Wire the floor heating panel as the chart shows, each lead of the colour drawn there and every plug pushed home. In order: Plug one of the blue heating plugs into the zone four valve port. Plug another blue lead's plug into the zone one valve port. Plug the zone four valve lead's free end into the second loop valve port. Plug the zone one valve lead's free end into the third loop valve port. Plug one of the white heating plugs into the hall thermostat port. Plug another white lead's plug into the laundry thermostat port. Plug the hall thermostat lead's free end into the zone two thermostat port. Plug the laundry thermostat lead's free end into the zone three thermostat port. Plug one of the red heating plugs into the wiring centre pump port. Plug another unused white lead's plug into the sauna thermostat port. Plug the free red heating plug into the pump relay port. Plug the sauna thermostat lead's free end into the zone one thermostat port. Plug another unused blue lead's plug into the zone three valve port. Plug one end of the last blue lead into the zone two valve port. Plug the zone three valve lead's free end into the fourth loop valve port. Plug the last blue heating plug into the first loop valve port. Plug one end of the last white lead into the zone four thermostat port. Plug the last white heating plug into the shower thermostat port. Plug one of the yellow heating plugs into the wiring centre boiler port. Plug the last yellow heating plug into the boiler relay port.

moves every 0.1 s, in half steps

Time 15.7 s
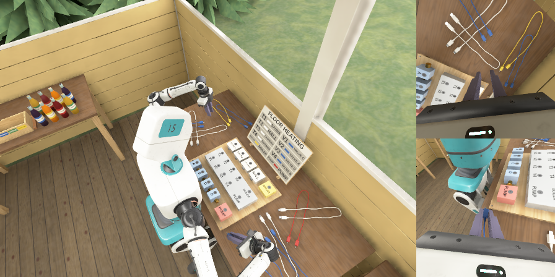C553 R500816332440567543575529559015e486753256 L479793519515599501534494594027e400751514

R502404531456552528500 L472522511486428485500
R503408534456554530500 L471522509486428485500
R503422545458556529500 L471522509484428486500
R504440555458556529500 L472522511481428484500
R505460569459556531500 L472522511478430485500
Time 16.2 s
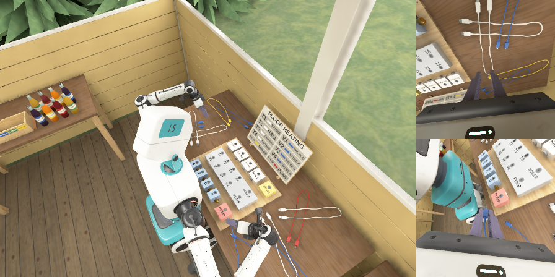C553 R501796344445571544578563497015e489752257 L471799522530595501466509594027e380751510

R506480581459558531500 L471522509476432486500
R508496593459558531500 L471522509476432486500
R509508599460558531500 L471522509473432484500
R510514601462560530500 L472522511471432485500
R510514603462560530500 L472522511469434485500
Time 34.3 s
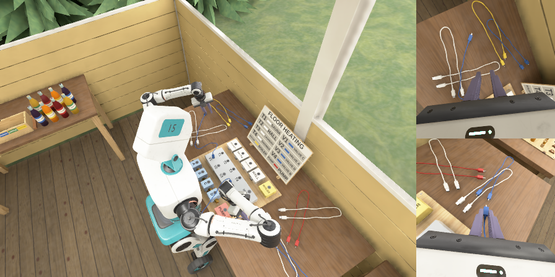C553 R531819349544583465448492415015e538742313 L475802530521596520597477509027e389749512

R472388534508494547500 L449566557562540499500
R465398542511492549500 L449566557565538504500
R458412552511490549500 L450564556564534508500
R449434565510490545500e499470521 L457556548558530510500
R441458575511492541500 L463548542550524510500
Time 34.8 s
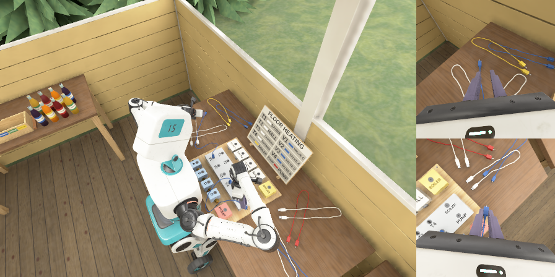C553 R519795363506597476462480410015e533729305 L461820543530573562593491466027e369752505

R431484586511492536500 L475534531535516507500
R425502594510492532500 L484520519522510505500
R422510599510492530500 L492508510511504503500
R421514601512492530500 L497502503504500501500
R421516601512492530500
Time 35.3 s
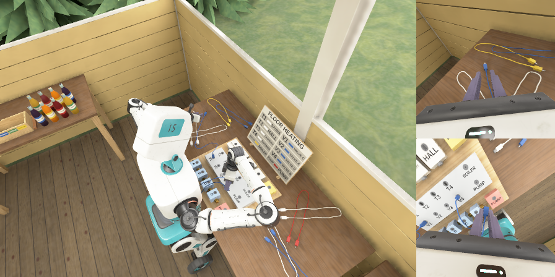C553 R497796389478596484476479405015e537730327 L458824547531564570591500459027e368752504

R420514599514492529500
R420514599514494529500
R421516601514494529500
R422518599516494529500
R425518594518494528500
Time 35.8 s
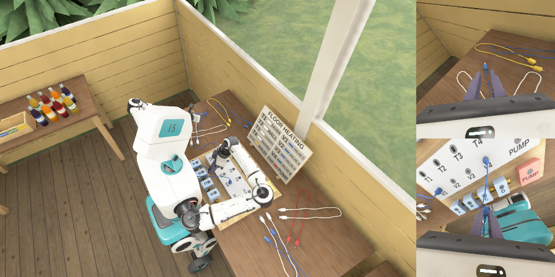C553 R475800416453588493488486402015e537741350 L458824547531564570591500459027e368752504

R435524583518494530500
R449532567519494532500
R466544546518494530500
R478552528515496525500
R489552513510498516500
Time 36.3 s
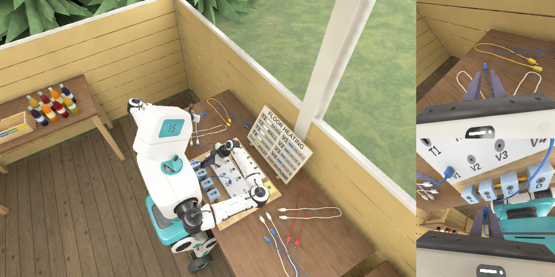C553 R464810430431573501496498400015e535759358 L458824547531564570591500459027e368752504

R497546503506500509500
R502534499
R502522499500500500500
R500510500
R500504500
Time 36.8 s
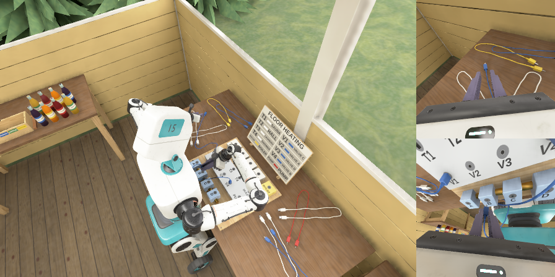C553 R464817430429571503496500400015e534766356 L458824547531564570591500459027e368752504

hold
hold
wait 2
R498506501
R498512501
R499518498
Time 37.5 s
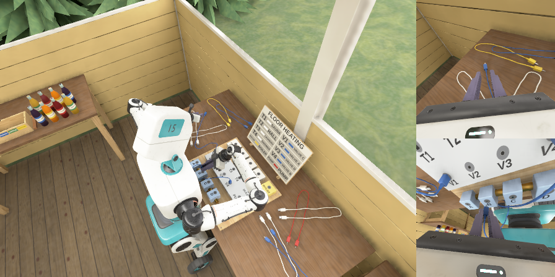C553 R464818430429571503496500400015e534766357 L458824547531564570591500459027e368752504

R499522498
R500520500
R501514502
R500510500
R500510500
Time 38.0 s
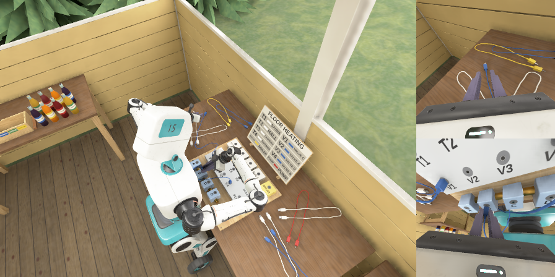C553 R464822430429571503496500400015e534769356 L458824547531564570591500459027e368752504

R502510499
hold
hold
R500510500
R500514500
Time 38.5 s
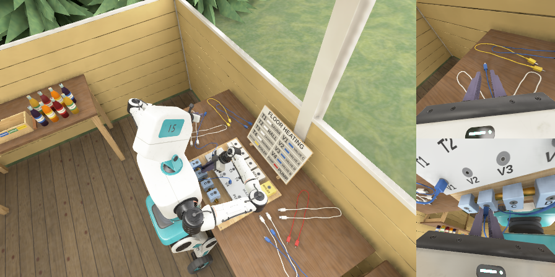C553 R464823430429570503496500400015e534769356 L458824547531564570591500459027e368752504

R500518500
R500522500
R500520500
R500520500
hold
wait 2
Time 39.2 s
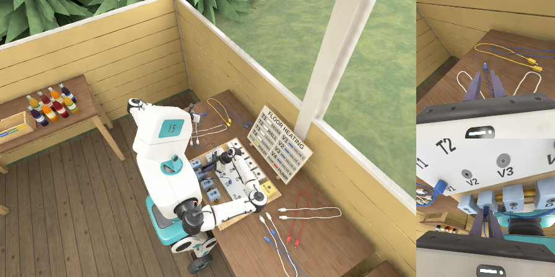C553 R464824430428570503497501400015e533770356 L458824547531564570591500459027e368752504

R500510500
R500502500499500496515
R500500500 L501500502
hold
hold
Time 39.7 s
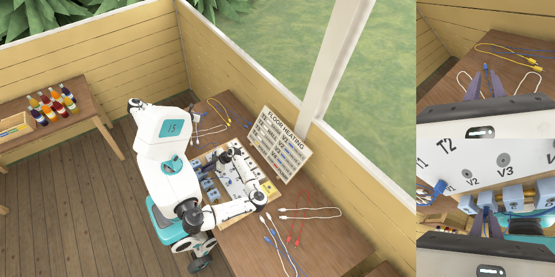C553 R464824430429571503497500400015e534769357 L458824547531564570591500459027e368752504

hold
hold
hold
hold
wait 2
R502498499 L501502502
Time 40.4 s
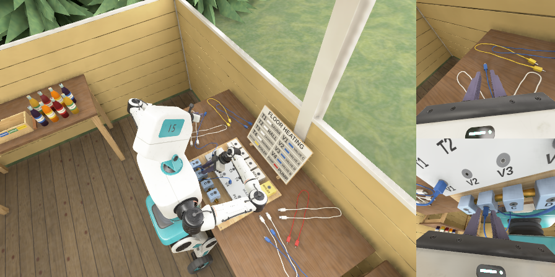C553 R464824430429571503497500400030e534769357 L458824547531564570591500459027e368752504

R506490498 L505508511
R512480499 L510518524
R522462498 L520534544500498500500
R532442498 L528546559500496500500
R542424495 L528550559
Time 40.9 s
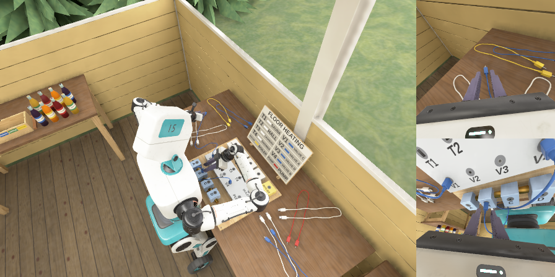C553 R469815430430571503497500400030e535765355 L462831556530564570592500461027e374754507

R548416487501496498500 L523548550500498500500
R554424470506492490500 L515542533
R564440451510486483500 L506534517
R571462430513478478500 L504522507
R575480415516474473500 L501514504500500500473
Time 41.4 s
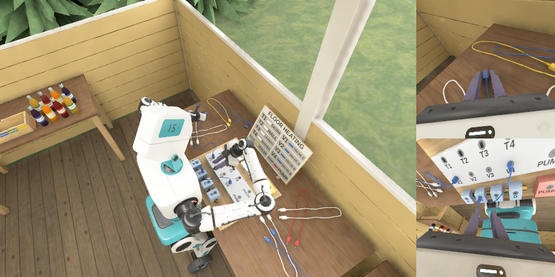C553 R485797419438579502507508401030e539752344 L466841565530564571592500462027e383758510

R579488407515470471500 L501508502
R581490405513468470500
R581490407511468470500
R581492407509466471500
R581492407507464469500
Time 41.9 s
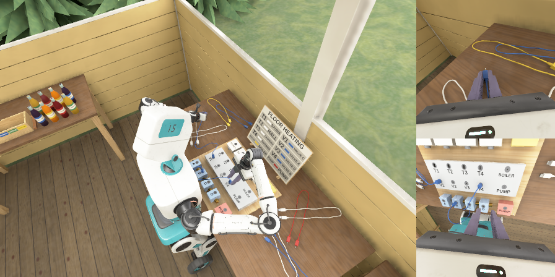C553 R508794393462593499539515409030e540746321 L466842565529564571592500462015e383758510

R581490405505464470500
R581490405505464470500e477486419
R583492406503464470500e471484421
R583490406499464471500e465480420 Le502494501
R581490407497464472500e462488423
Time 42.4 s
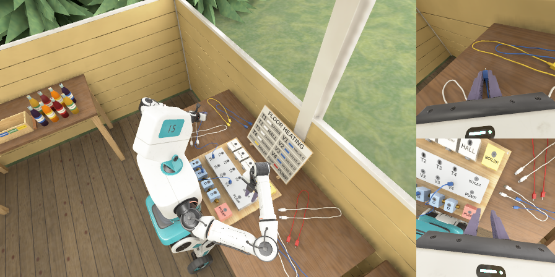C553 R531791367491599495570503429030e533742297 L466842565529564571592500462015e383757510

R581490407494464470500e460504426
R581490405492464471500e458512432
R581490405491464471500e451512432
R580490409491466473500
R572490417490468476500
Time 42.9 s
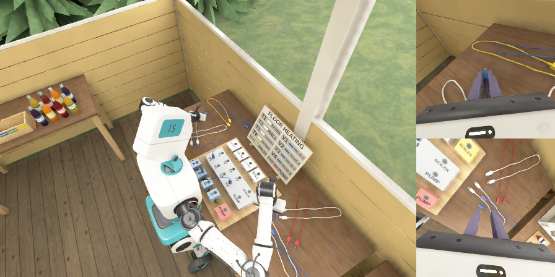C553 R553788341520598492587479456030e520745278 L466842565530564571592500462015e383757511

R561492431488472478500
R543494452490482484500
R527496470494490491500
R513498486497494497500
R503500497499498498500
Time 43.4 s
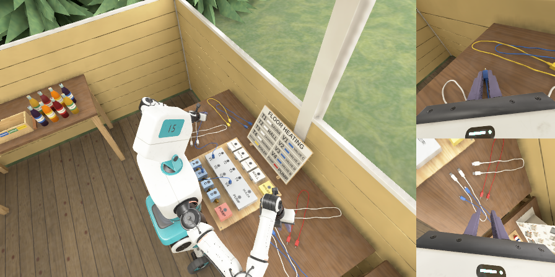C553 R564786329533594490590466473030e513747270 L466842565530564571592500462015e383757511

hold
hold
hold
R504506507499494504506 L500492500
R508512516498486509500 L501480498
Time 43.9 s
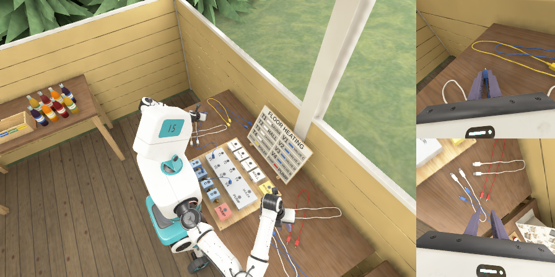C553 R564787330531594491591467476030e513747271 L466841565530564571592500461015e383757510

R515522527498474515500 L500460494497500503500
R524530535497462519500 L499442488491500506500
R530538546498452525500 L500422477482500511500
R533544557501444529500 L502408467475500515500
R536548559503438528500e545500554 L503398454468500519500
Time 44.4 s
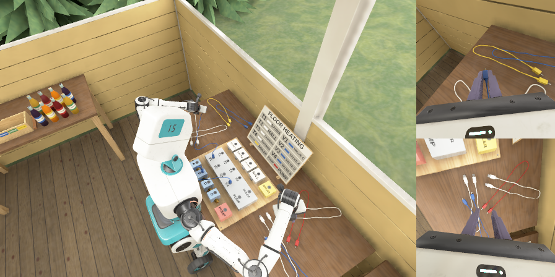C553 R572797342511599499598489518036e522747280 L466821558523577559592502461015e378753509

R536548559507436527500e545500561 L502394444462502522500
R536548559511436526500 L504398435458502523500
R536548559514438523500 L504408429458502523500
R538548560518438522500 L504426418462502522500e557472514
R537546556520440522500 L503446406468502519500
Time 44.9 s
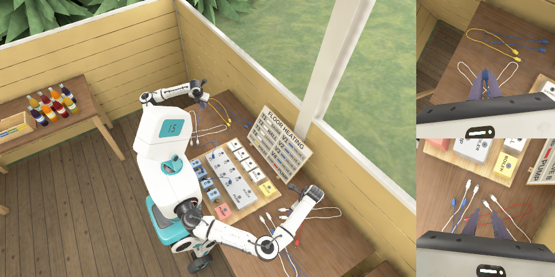C553 R582811359483598510571505570036e535750301 L467796538507596527590505457015e388749512

R531540550520448515500 L504470396473502515500
R525534541519456511500 L505490385475502515500
R520522528515470509500 L504502379479500514500
R513514517509482504500 L505508375480500511500
R506506507 L504510373478500512500e536488503
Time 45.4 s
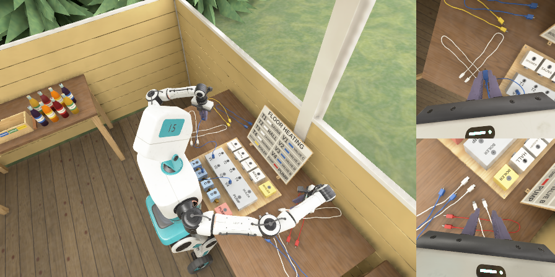C553 R586817368469594516546500589036e540754322 L469794506496600507589506454015e398746514

R502502501500498500500 L504510373478500510500
L506510372480500509500
L507512374480502511500
R500500500499500498500 L507512374480502509500
L506512372480500509500
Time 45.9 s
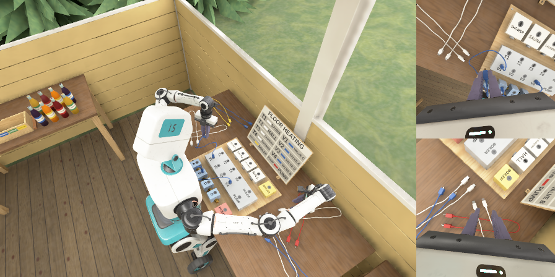C553 R587818368470594516545500589036e540754323 L470797471487599489587506451015e412744514

L506510372480500509500e566498491
L506510372478500510500e569496486
L506510372478500510500
L506512372480500509500
L507514376478500510500
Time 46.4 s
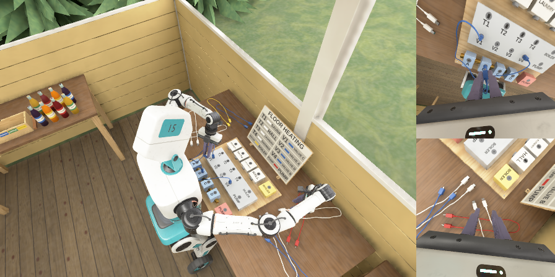C553 R587818368470594515545500589036e540754323 L472800437478593471586505449015e432745510

L505516383476502510500e567518472
L505524398474500511500
L506534418472500511500
L504546443471500509500
L504554466477500508500
